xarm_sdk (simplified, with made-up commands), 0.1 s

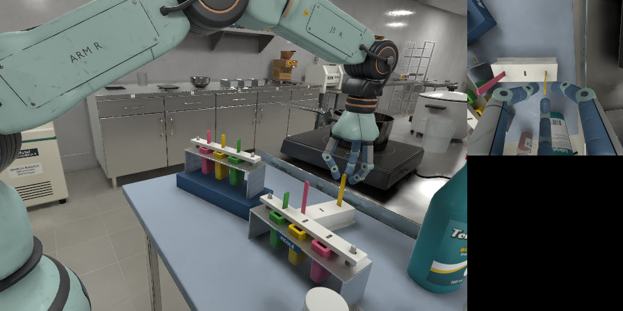R 515 -381 127, 0 0 -100, 41 -91 0, 24, tips 0 -20 147, 17 10 147, -17 10 147. Base. Camera -105 -438 380, 80 47 -36, 52 -85 4
arm.set_servo_cartesian([514.6, -380.9, 127.4, 179.9, 0.2, 24.2])
arm.set_gripper_position(143)
arm.move_thumb(0.0, -19.9, 146.7)
arm.move_index(17.2, 10.0, 147.0)
arm.move_middle(-17.4, 10.2, 146.8)
base.move(0.0, 0.0, 0.0)

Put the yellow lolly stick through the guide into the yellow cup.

arm.set_servo_cartesian([514.8, -380.8, 118.0, 179.9, 0.0, 24.2])
arm.move_thumb(0.0, -20.0, 146.7)
arm.move_index(17.4, 10.2, 147.1)
arm.move_middle(-17.6, 10.3, 146.8)
